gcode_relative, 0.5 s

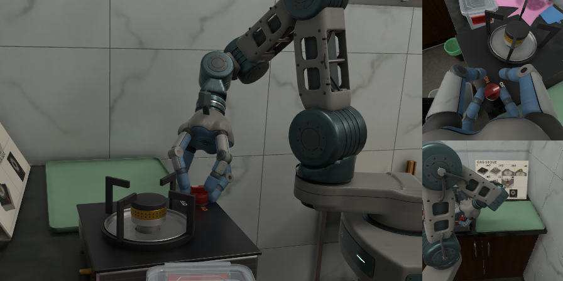R 470 12 105, 16 67 -72, 57 -66 -49, 44, tips 0 -31 157, 32 0 157, 0 32 157, -33 0 158. Base. Camera 558 975 453, -11 -96 -26, -99 10 5

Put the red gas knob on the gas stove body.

G91 G1 X-0.5 Y-0.7 Z2.5 A0.0 B0.0 C0.0 S30.6
M100 (middle) 0.0 -0.4 1.3
